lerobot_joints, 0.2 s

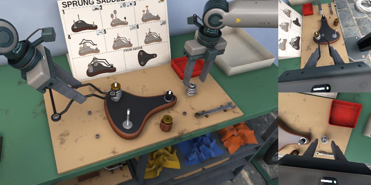R joints 122 41 -120 103 -68 78 53, 597 -253 91, -1 0 -100, -1 -100 0, 58. L joints 105 49 -91 100 124 -71 -41, 599 154 162, -1 -58 -82, -100 0 1, 50. Torso joints 590. Base. Camera 109 207 676, 61 -31 -73, -38 -92 8
{"right_j1.pos": 121.8, "right_j2.pos": 41.0, "right_j3.pos": -120.1, "right_j4.pos": 102.6, "right_j5.pos": -68.5, "right_j6.pos": 78.0, "right_j7.pos": 53.3, "right_grip.pos": 45, "left_j1.pos": 104.8, "left_j2.pos": 49.3, "left_j3.pos": -91.2, "left_j4.pos": 100.2, "left_j5.pos": 123.7, "left_j6.pos": -70.8, "left_j7.pos": -40.7, "left_grip.pos": 39, "t1.pos": 589.9, "forward.pos": 0.0, "left.pos": 0.0, "turn_left.pos": 0.0}

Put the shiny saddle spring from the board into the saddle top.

{"right_j1.pos": 120.6, "right_j2.pos": 41.0, "right_j3.pos": -120.4, "right_j4.pos": 102.9, "right_j5.pos": -69.5, "right_j6.pos": 76.9, "right_j7.pos": 53.7, "right_grip.pos": 45, "left_j1.pos": 104.8, "left_j2.pos": 49.3, "left_j3.pos": -91.2, "left_j4.pos": 100.1, "left_j5.pos": 123.8, "left_j6.pos": -70.8, "left_j7.pos": -40.7, "left_grip.pos": 31, "t1.pos": 589.9, "forward.pos": 0.0, "left.pos": 0.2, "turn_left.pos": 0.0}
